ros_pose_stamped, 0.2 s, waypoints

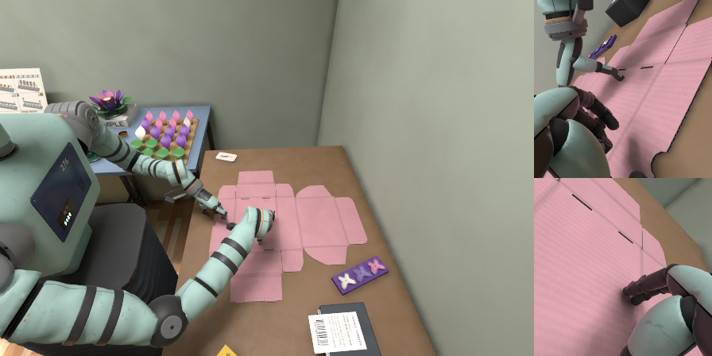R 531 42 13, 2 2 -100, 49 87 3, 81, tips 13 -10 102, 18 89 104, 3 89 105. L 374 111 28, 15 -10 -98, -82 54 -18, 30, tips 13 -10 91, 13 -69 91, 5 -37 62. Base. Camera 455 -463 725, 12 72 -68, 98 -18 -1
right_pose: {position: {x: 0.5310, y: 0.0418, z: 0.0127}, orientation: {x: 0.254, y: 0.967, z: 0.014, w: 0.009}}
right_gripper: {position: 0.0806}
right_thumb: {thumb_x: 0.0125, thumb_y: -0.0096, thumb_z: 0.1020}
right_index: {index_x: 0.0178, index_y: 0.0891, index_z: 0.1042}
right_middle: {middle_x: 0.0029, middle_y: 0.0892, middle_z: 0.1050}
left_pose: {position: {x: 0.3738, y: 0.1107, z: 0.0281}, orientation: {x: -0.473, y: 0.876, z: -0.081, w: 0.044}}
left_gripper: {position: 0.0300}
left_thumb: {thumb_x: 0.0128, thumb_y: -0.0101, thumb_z: 0.0906}
left_index: {index_x: 0.0130, index_y: -0.0688, index_z: 0.0912}
left_middle: {middle_x: 0.0050, middle_y: -0.0367, middle_z: 0.0621}
base: {forward: 0.0000, left: 0.0000, turn_left: 0.000}

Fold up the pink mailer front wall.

right_pose: {position: {x: 0.5281, y: 0.0405, z: -0.0052}, orientation: {x: 0.254, y: 0.967, z: 0.010, w: -0.001}}
right_gripper: {position: 0.0717}
right_thumb: {thumb_x: 0.0177, thumb_y: -0.0065, thumb_z: 0.1028}
right_index: {index_x: 0.0178, index_y: 0.0890, index_z: 0.1043}
right_middle: {middle_x: 0.0055, middle_y: 0.0829, middle_z: 0.1076}
left_pose: {position: {x: 0.3691, y: 0.0787, z: 0.0195}, orientation: {x: -0.472, y: 0.874, z: -0.094, w: 0.065}}
left_thumb: {thumb_x: 0.0129, thumb_y: -0.0099, thumb_z: 0.0905}
left_index: {index_x: 0.0131, index_y: -0.0684, index_z: 0.0919}
left_middle: {middle_x: 0.0053, middle_y: -0.0367, middle_z: 0.0612}
base: {forward: 0.0003, left: 0.0002, turn_left: 0.001}
